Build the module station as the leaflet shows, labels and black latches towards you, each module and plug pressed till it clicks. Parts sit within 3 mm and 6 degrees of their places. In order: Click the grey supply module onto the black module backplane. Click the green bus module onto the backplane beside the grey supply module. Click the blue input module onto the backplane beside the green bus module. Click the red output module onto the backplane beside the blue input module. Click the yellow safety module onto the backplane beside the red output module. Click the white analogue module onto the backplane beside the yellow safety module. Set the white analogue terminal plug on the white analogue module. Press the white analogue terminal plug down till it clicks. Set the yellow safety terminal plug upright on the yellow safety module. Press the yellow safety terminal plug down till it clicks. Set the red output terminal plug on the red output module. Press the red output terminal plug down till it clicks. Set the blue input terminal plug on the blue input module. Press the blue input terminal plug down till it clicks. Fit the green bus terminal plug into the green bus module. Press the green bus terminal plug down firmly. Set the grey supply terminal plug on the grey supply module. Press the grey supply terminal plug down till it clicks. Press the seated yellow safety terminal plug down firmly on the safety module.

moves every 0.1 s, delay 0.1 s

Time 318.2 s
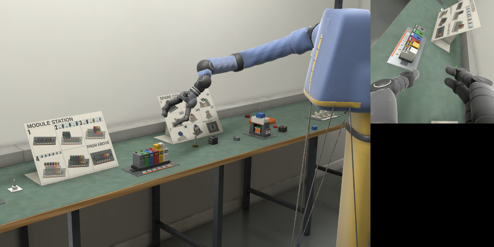C514 R485655891432571481432450554061t500457677i515541678m485541678e584594999

R527495545508501501500e522489532
R527496545508501501500e523488531
R527497546509500500500e524488531
R527497546509500500500e525487530
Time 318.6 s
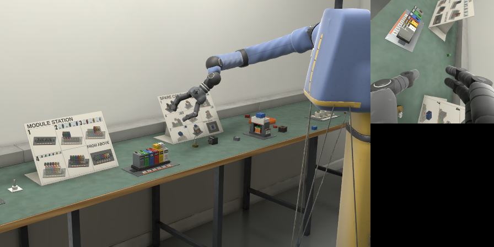C514 R498653914431571491434441546061t500457677i515541678m485541678e595588999

R527497545508500499500e526486529
R527497545508501499500e527487528
R527498545508501499500e528486526
R527499545509500498500
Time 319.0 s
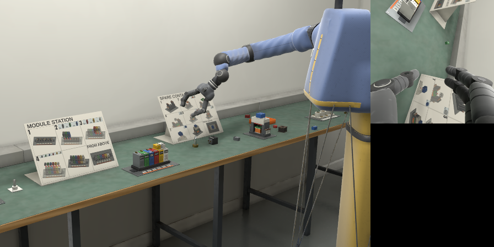C514 R510652935431572500434436539061t500457677i515541678m485541678e607582999

R527499545509500498500
R527499546508501498500
R528499546508501497500
R527499545508500497500e535485522
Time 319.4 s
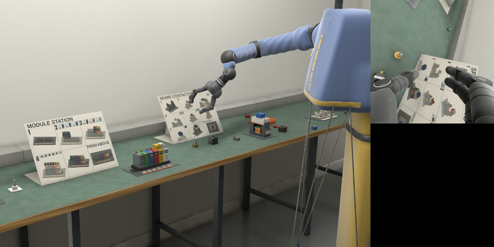C514 R522652955433574508432434532061t500457677i515541678m485541678e621577999

R527500544509500497500e535484523
R527500544509501497500e536486522
R527501545508501497500e540487520
R527501545508500497500e543486518
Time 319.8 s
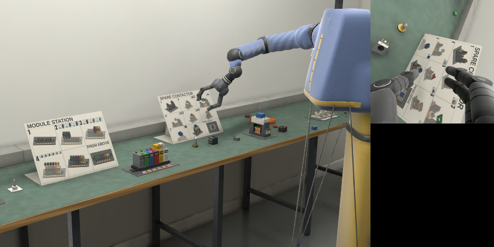C514 R533653973435575516429433524061t500457677i515541678m485541678e637571999

R527501544508500497500e543485517
R527501544508501497500
R527501544508501496500
R527501544508500496500
